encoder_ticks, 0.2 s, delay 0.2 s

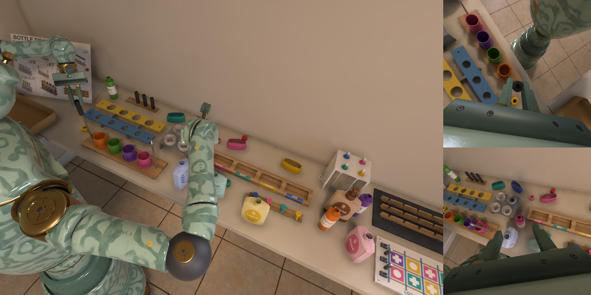R joints 109 70 -89 114 -100 71 -20, 508 -251 288, 45 46 -77, 71 -70 0, 61. L joints 114 74 -101 116 -91 109 -112, 354 286 225, -25 -38 -89, -87 50 3, 19. Torso joints 341. Base. Camera 80 -655 902, 55 39 -74, 65 -76 8
3291,2844,1041,3344,910,2855,1820,61,3346,2890,903,3365,1011,3286,772,19,341,0,0,2048

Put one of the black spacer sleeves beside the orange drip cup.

3291,2844,1041,3344,911,2855,1820,61,3308,2911,896,3384,1007,3225,777,13,341,0,0,2048
